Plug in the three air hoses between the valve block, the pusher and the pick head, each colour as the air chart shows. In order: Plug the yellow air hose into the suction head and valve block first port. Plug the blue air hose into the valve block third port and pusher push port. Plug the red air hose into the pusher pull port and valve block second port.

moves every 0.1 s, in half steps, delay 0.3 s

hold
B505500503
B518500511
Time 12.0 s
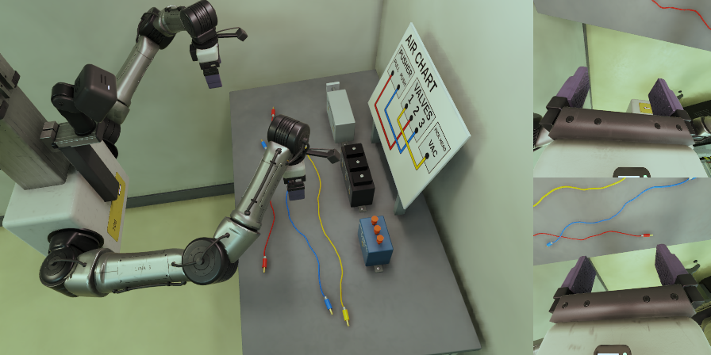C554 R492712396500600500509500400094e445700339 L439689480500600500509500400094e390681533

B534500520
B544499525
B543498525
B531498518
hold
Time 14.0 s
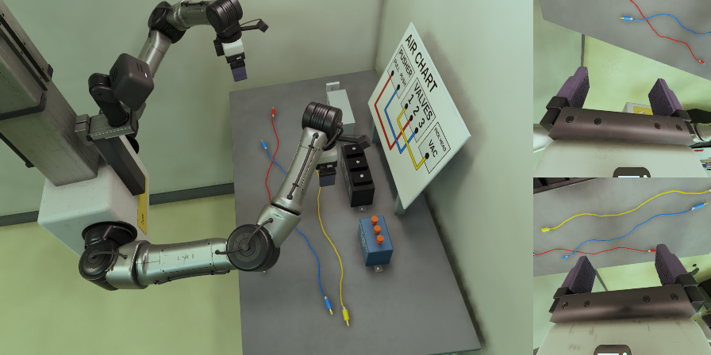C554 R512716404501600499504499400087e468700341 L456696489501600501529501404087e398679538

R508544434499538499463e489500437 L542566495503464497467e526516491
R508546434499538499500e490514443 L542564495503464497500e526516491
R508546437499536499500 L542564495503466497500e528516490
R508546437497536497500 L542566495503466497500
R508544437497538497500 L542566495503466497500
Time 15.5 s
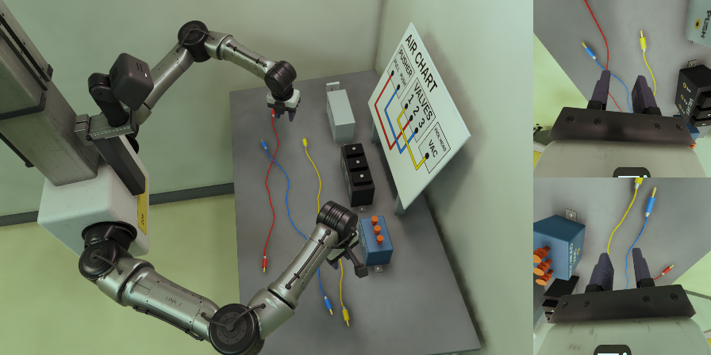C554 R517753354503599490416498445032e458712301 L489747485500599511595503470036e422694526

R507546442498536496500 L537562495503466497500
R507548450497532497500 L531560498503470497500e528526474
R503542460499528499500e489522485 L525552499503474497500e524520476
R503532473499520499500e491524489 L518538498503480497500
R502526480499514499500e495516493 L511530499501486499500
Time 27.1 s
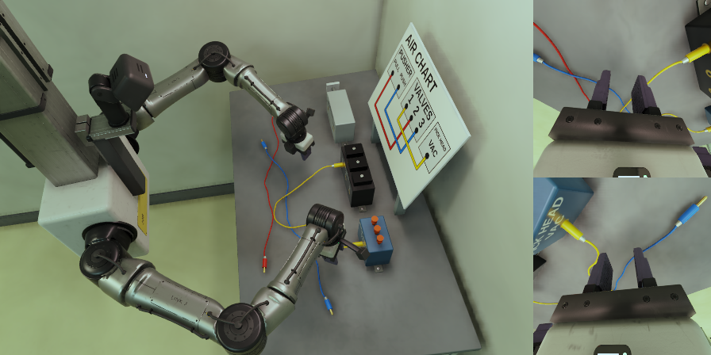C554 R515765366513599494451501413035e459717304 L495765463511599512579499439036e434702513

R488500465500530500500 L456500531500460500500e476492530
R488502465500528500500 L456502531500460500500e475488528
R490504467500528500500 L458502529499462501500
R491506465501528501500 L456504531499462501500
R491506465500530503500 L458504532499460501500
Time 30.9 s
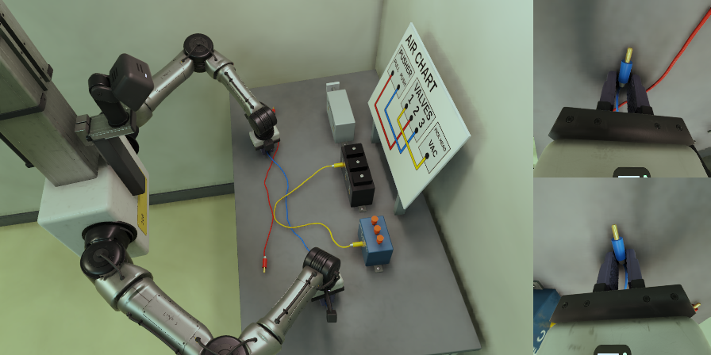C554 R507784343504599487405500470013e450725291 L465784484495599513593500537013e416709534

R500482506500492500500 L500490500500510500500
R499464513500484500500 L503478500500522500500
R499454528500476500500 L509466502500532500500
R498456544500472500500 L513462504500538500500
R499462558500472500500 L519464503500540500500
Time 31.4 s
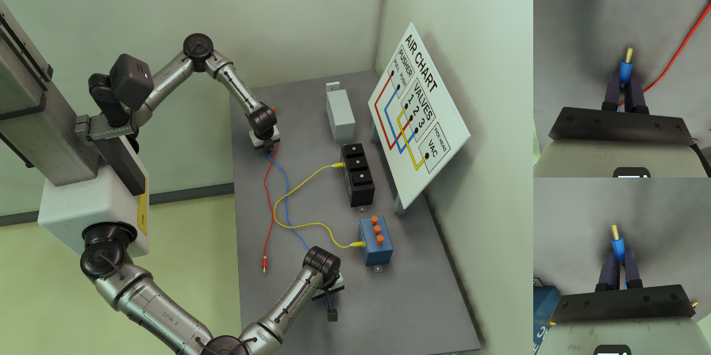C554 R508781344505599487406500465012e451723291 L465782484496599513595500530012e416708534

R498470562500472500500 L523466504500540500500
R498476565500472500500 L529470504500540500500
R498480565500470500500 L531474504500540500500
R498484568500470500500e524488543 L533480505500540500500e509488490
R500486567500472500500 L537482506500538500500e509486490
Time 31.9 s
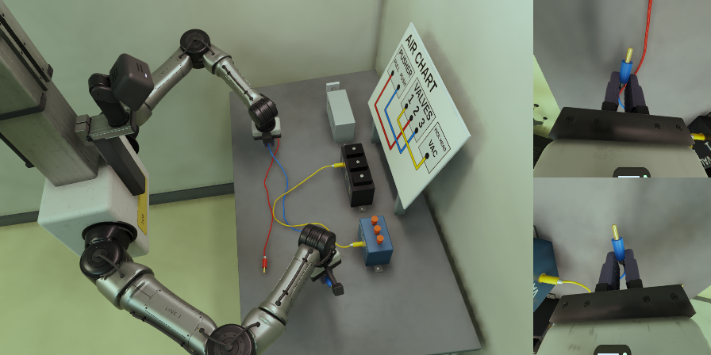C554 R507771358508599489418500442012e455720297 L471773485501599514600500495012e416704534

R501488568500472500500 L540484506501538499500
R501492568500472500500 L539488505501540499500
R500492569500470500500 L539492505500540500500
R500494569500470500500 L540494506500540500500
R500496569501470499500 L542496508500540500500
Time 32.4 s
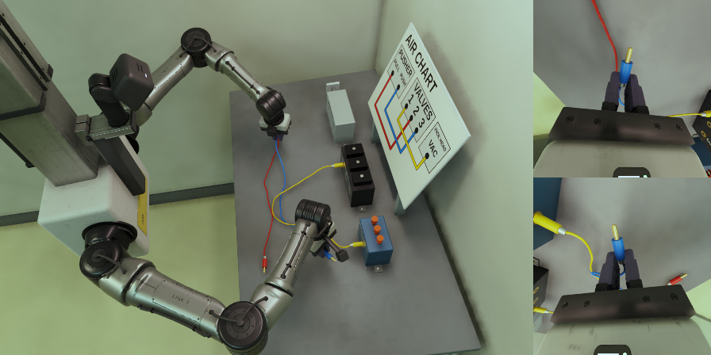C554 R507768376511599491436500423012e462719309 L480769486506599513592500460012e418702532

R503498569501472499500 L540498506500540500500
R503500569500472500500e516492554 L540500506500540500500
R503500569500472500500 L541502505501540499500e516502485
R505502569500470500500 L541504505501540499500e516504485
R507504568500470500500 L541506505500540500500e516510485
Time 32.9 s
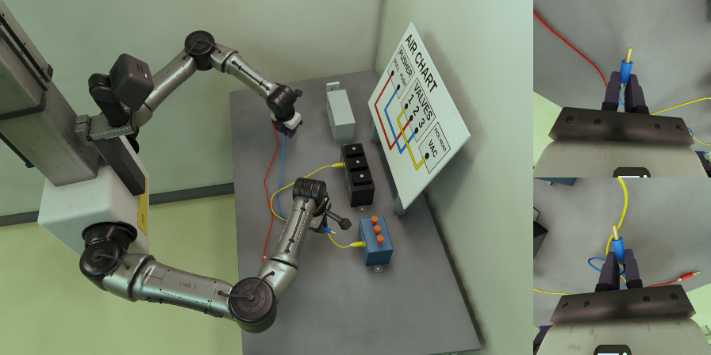C554 R507767394513599494459500409012e467718323 L491768487509599510572500430012e421704529

R507508568500472500500 L539510505500540500500e516514485
R507508568500472500500 L539508505499540499500e516512485
R512510567500472500500 L539512505499540499500
R515514564501472499500 L536514505500540500500
R519516554501474499500 L531514504501536499500
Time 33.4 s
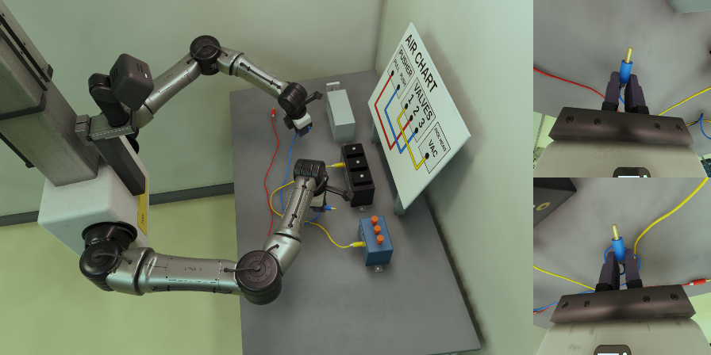C554 R509768412514599497484500401012e469718339 L501770488513599506542500409012e426706525

R519518541501478499500 L527512503501530499500
R519516527500484500500 L520510502500522500500
R516514515500488500500 L513510501500516500500
R512510508500492500500 L508506500500510500500
R507506504 L506502500
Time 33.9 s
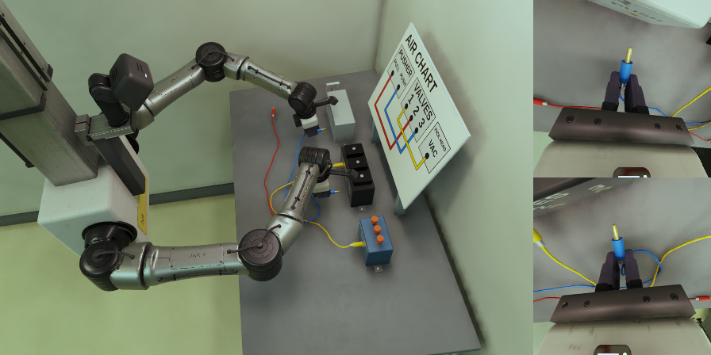C554 R514772425514599501505500400012e469721352 L509773489514599502514500401012e429710521

L503500500500502500500
hold
hold
hold
R512504492 L508504509
R523506486 L517508517
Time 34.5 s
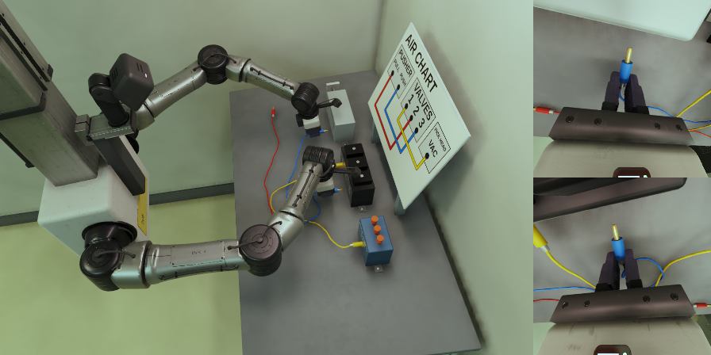C554 R516774426514599501508500400012e469722354 L510774490514599501509500400012e430711520

R523506489 L521506516
R520502496 L519502506
R518500500 L519500503
R520498502 L519500503
R521498503 L521498503501500499500
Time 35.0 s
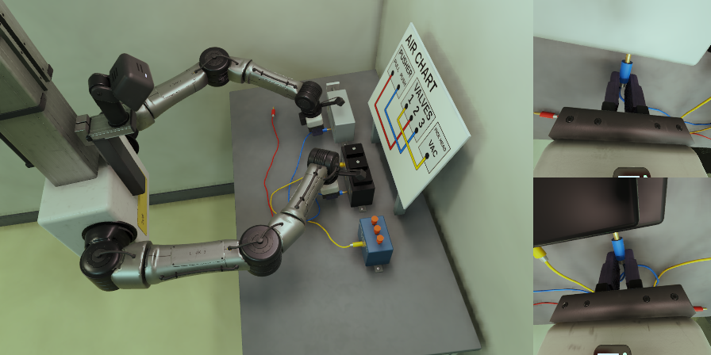C554 R520775424514599501508500400012e469723355 L514775492514599501509500400012e432713518

R526498501500500497500 L526498501
R531496501501500496500 L530496503501500496500
R533494502501500493500 L530494503500500494500e514500481
R531494501 L530494503e512498484
hold
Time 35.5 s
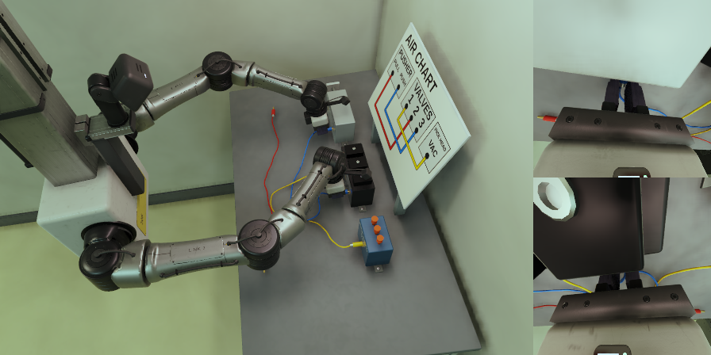C554 R524775424514599501509500400012e469723359 L518775493514599502509501400012e435714514

R517494502500500497500 L514494502
R510496501501500499500 L507496501500500497500
R508496500 L506496500
hold
hold
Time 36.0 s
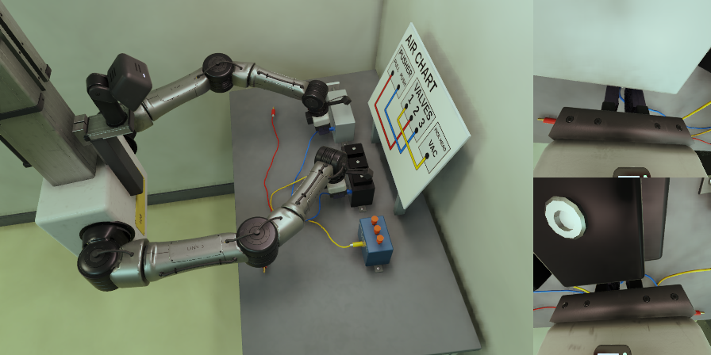C554 R525775424514599501509500400012e469723360 L519775493515599502509500400013e435714513

R504496498 L501496499
R499498499 L497498500
L496498499500500500500
hold
hold
R499498499500500500523 L496498499500500500523
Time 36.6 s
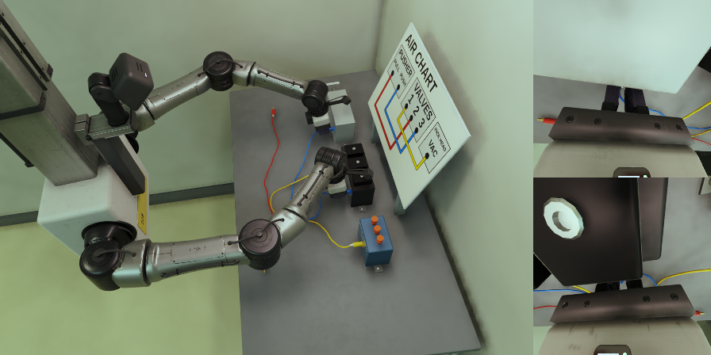C554 R525775424515599502509501400012e469723358 L519775493515599502509500400013e435714514

hold
hold
hold
hold
hold
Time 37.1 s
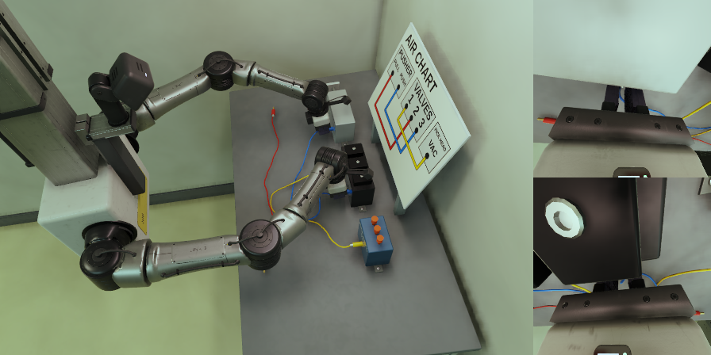C554 R525774424514599502509501400025e469723358 L519775492515599502509500400018e435713514

R500498500499502499500 L501498501
R496482499499512499500 L497482500500490500500
R487464499500522500500 L490464499500478500500
R477450498501530501500 L477450498500468500500
R467450495500536500500e505466480 L467450498500464500500
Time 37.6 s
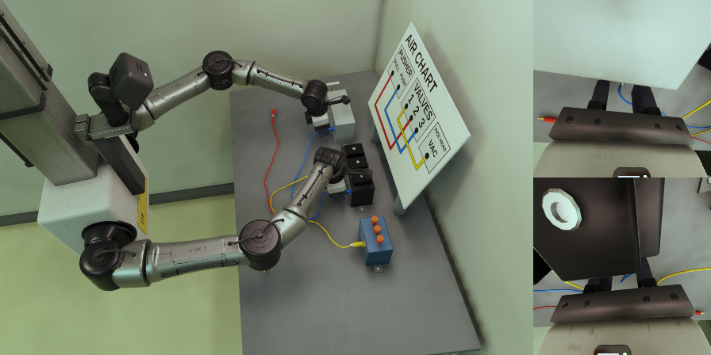C554 R524773424515599501506500400035e469722358 L518773493515599502512500401036e434713515

R461456495500534500500 L462456498500466500500e479460524
R464466495499528501500 L464466498500472500500
R480480498500516500500 L480478498500484500500
R493494499500506500500
hold
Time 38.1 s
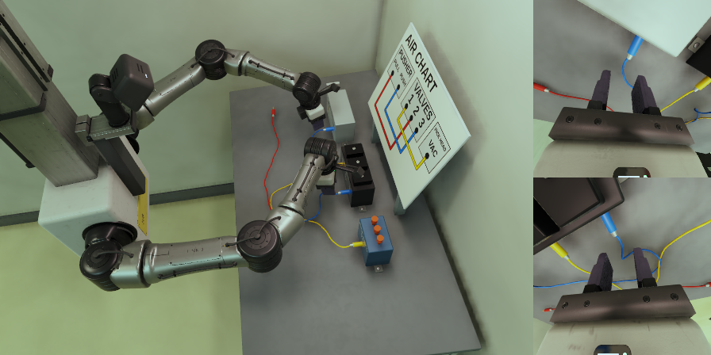C554 R516762423515599497478500403035e470715353 L510762492514599506539500408036e429703520

hold
B499501500
B491501500
L499500501 B476502500
B460503500
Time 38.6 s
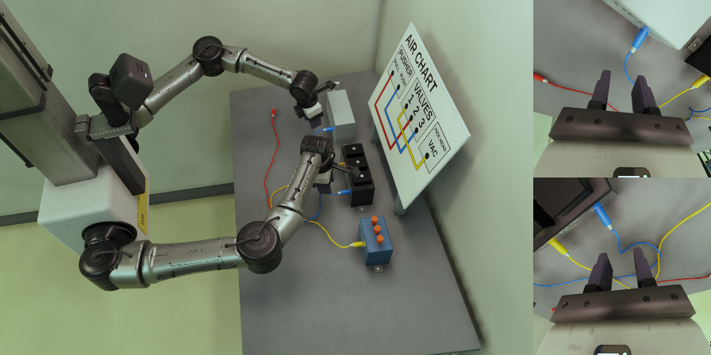C554 R515761423515599496475500403035e469715353 L509761492514599507541500409036e429703521

B449504500
B444505501
B446505501
R503498503 B455504500
B469502500
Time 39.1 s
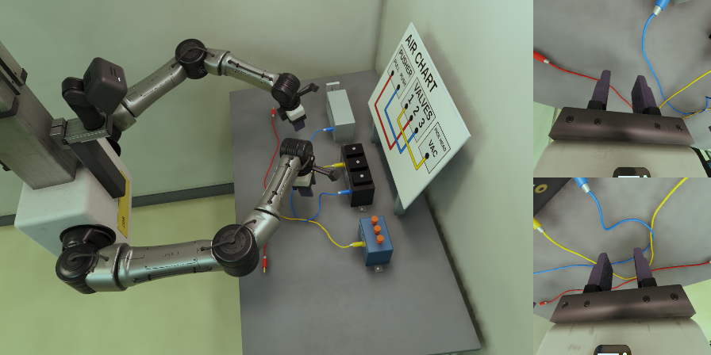C554 R495761421515599496475500403035e449715351 L489761490514599507541500409036e408703519

B486501500
hold
hold
hold
hold
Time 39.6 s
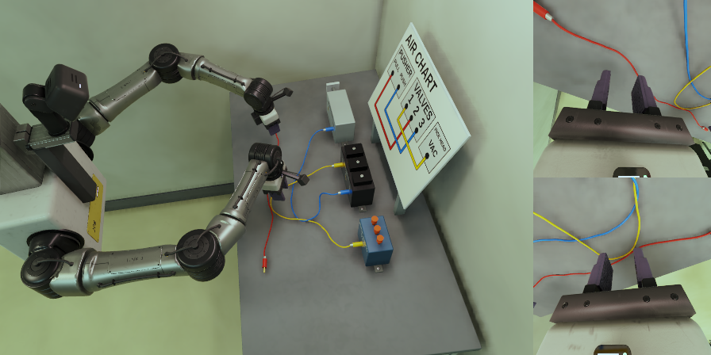C554 R480761420515599496475500403035e435715350 L474761489514599507541500409036e394703518

hold
hold
hold
hold
hold
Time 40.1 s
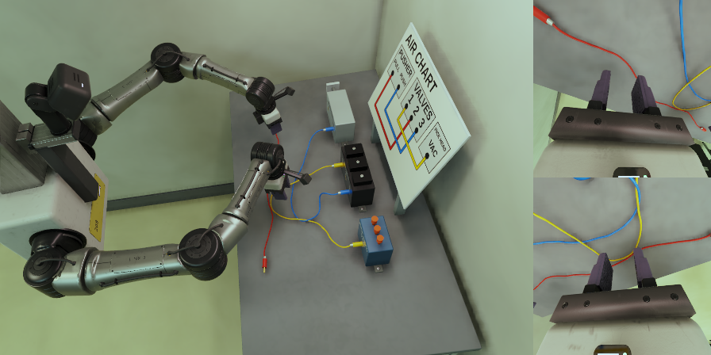C554 R481761421515599496475500403035e436715350 L475761489514599507541500409036e395703518

hold
R495500488500510500500 L501500511500492500500
R491502474500522500500 L498502523500482500500
R488504460500532500500 L496504531500474500500
R483504456500536500500 L496504534500472500500
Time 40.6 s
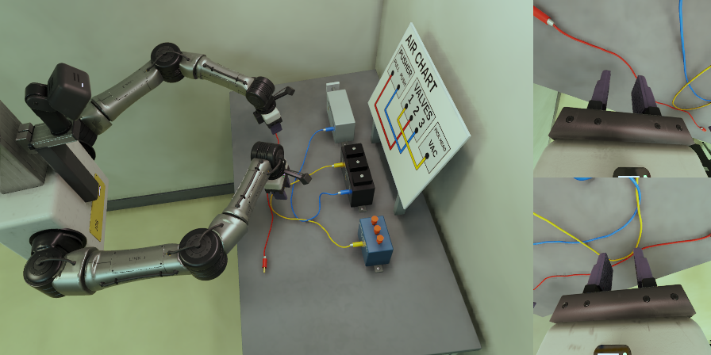C554 R481761420515599496473500404035e436715349 L475761490514599507543500410036e394703518

R483504453500538500500 L496504537500470500500
R482506454501538501500 L496504537500470500500
R482506454501538501500 L496506537500470500500
R483506453499538501500e498498458 L496506537500470500500
R485506454499538501500 L496506537499470501500
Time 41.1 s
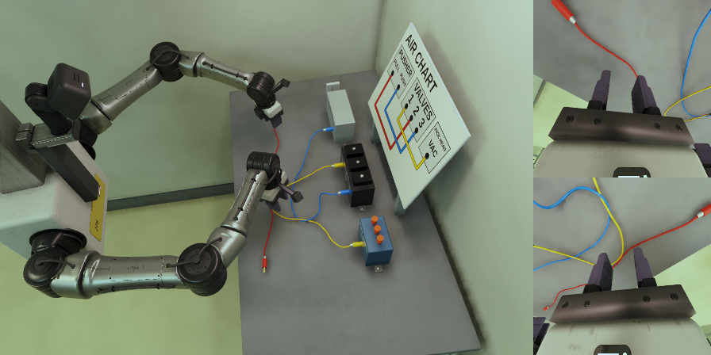C554 R477762409513599492444501417035e436716338 L474762499512599510564500423036e393704520

R483506456500536500500 L496506537499470501500
R483506456501536501500 L498506536500470500500e495496503
R483506453501538501500 L496508537500470500500
R485508454499538501500 L498508536500470500500
R483510456499538501500 L495510536500470500500
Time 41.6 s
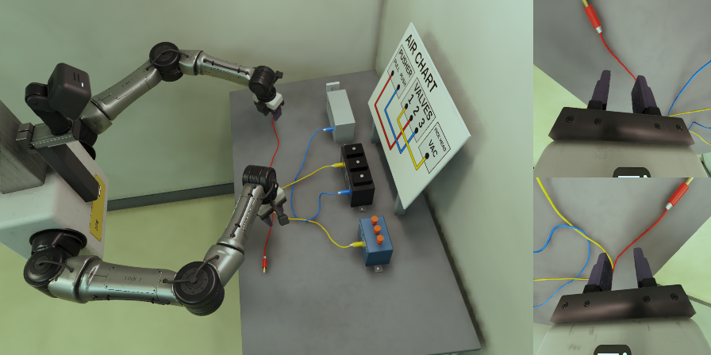C554 R472763397509599489420501440035e434716327 L474764509508599512583500444036e391705522

R482510457500538500500 L496510534500472500500
R482512454501538501500 L496510537500470500500
R483512456501538501500 L496512534500470500500
R485514457500536500500e488500462 L498514533500470500500
R487516464500532500500e488504468 L497516527500474500500
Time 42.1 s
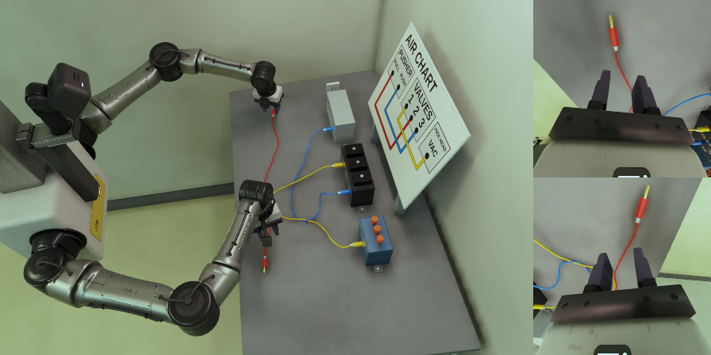C554 R468766385504599487404500471035e432719317 L473766518504599513595500468036e391706523

R488516471500528500500e490510475 L497516521500478500500
R492514479500522500500e493506483 L498514514500484500500
R495516488499516501500 L499516507500488500500
R498508493 L500506503500492500500
R500506497500504500500 L501502501
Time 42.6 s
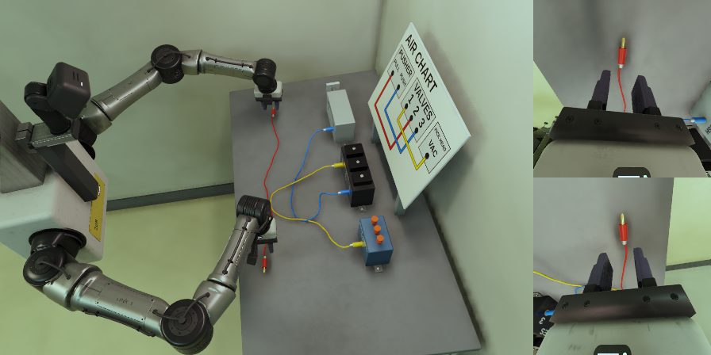C554 R464770376501599486400500499035e429720309 L472770525501599514599500489036e391709523

L501502501
L500502500
hold
hold
hold
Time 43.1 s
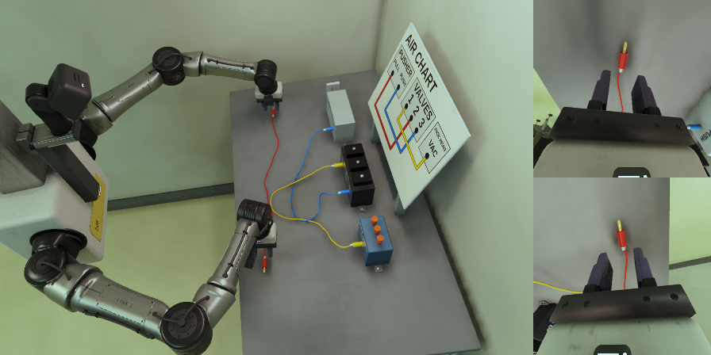C554 R464771375500599486400500503035e429721308 L472771525501599514600500493036e392710522

R499520504 L500520497500498500500
R499540507500502500500 L500540494
R498552506 L497552495500498500500
R499548501 L498548496e508518494
R500540500 L500540497500498500500
R501528501 L501526499
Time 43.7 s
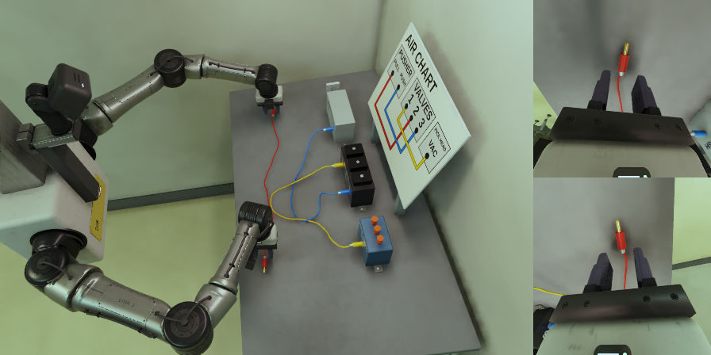C554 R464778376500599486400500504035e429725309 L472778524501599514600500494036e392714522

R501514501 L500514503
R500506500 L500506503
R500502500 L500502500
hold
hold
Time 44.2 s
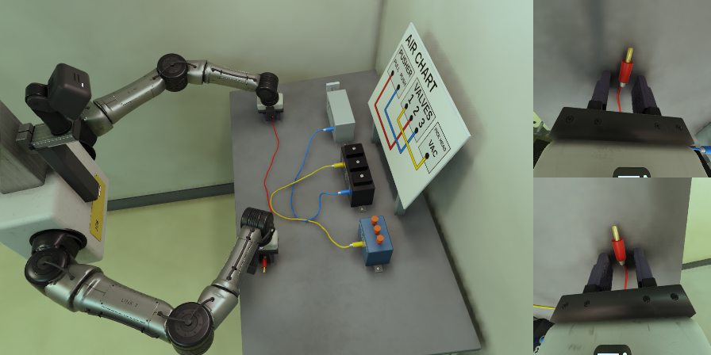C554 R464784376500599486400500504035e429728310 L472784524500599514600500495036e393716521

R500502500500500500464 L500500500500500500464
hold
hold
hold
hold
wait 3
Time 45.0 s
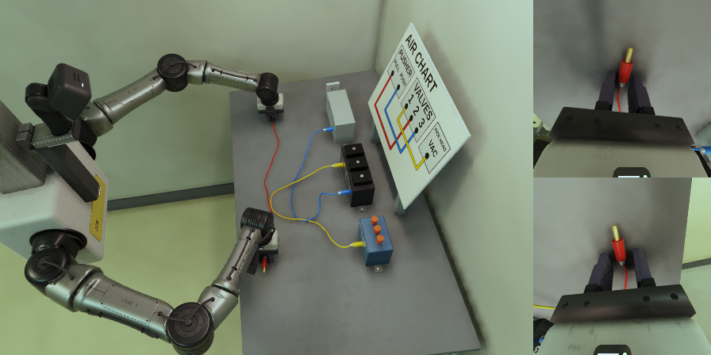C554 R464784376499599486400500504025e429728310 L472784524501599514600500495014e393716521

R500498500500498500500 L500498500500502500500
R500486500500490500500 L497482500500510500500
R500468500500478500500 L496464499500522500500
R501452501500468500500 L492450500500532500500
R501446501500464500500 L486446498500538500500
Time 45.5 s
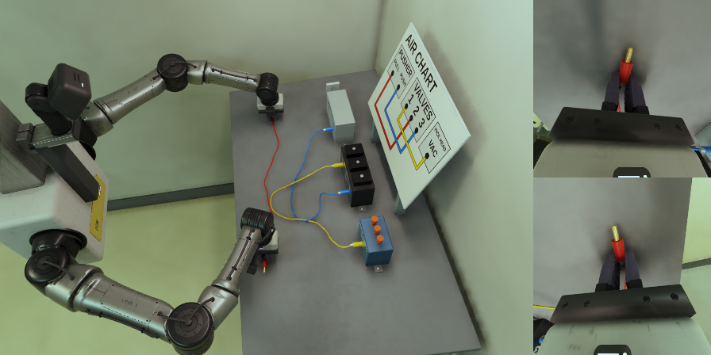C554 R464784376500599486400500503012e429727310 L472784524501599514600500494012e393715521

R501444499500462500500 L480444498500540500500
R501444499500460500500e498464490 L476446497500538500500
R500450500500464500500 L476454497500534500500
R501460501500472500500 L479462497500528500500
R500478500499484501500 L486478498499518501500
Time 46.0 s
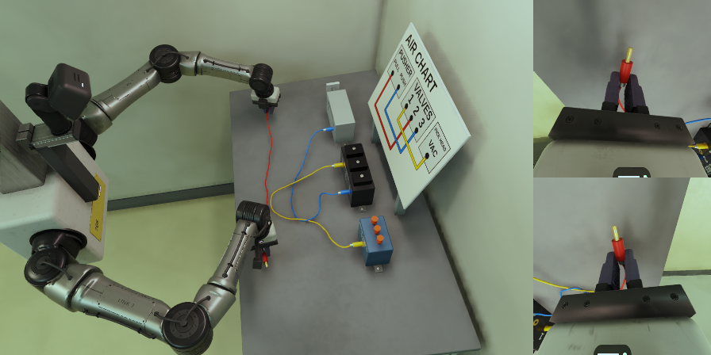C554 R464773376503599487403500476012e428722308 L469772524505599513594500467012e387709527

R500492500
hold
hold
R500500500
hold
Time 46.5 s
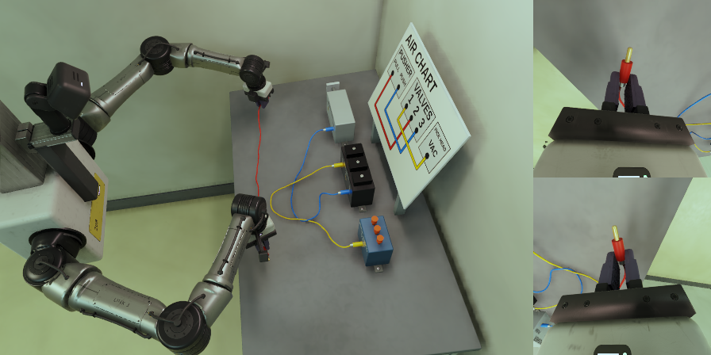C554 R464764376506599487410500457012e428717308 L465764523507599512585500448012e382705531

hold
hold
hold
hold
B501500500
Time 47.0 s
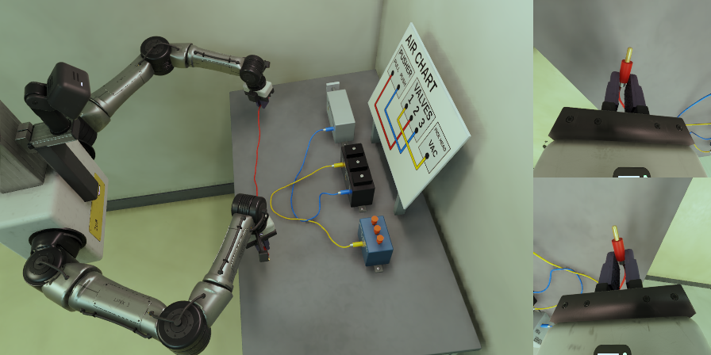C554 R464764376506599487410500457012e428717308 L465764523507599512586500448012e382705531

B509499500
B523498500
B539497500
B551496500
B557495500
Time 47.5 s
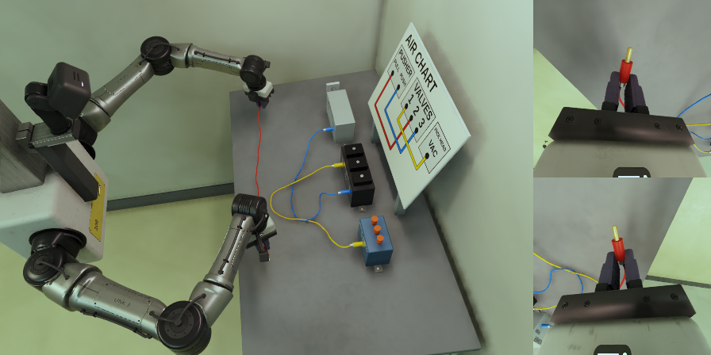C554 R465765377505599487410499457012e432717308 L466765523507599512586500448012e386705532

B557495500
B551495500
B539496501
B522498501
hold
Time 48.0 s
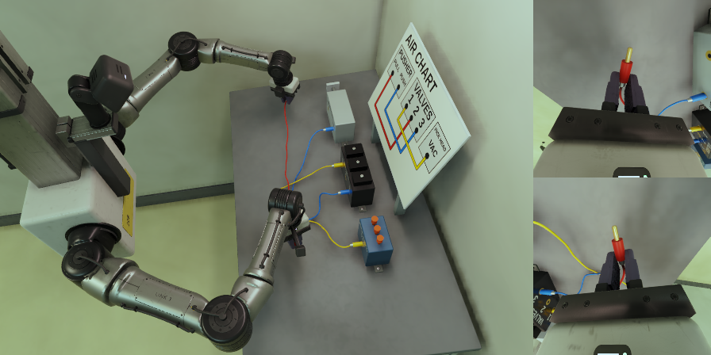C554 R494764379506599487410500457012e460717310 L494764526507599512586500448012e413705534

hold
hold
hold
hold
hold
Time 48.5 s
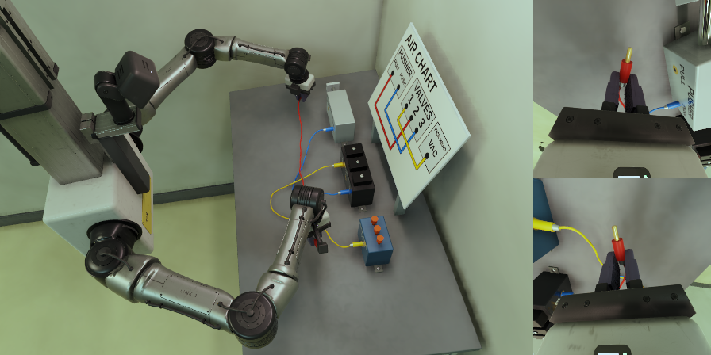C554 R501765380505599487410499457012e465717311 L501765526507599512586500449012e418705535

hold
hold
hold
hold
hold
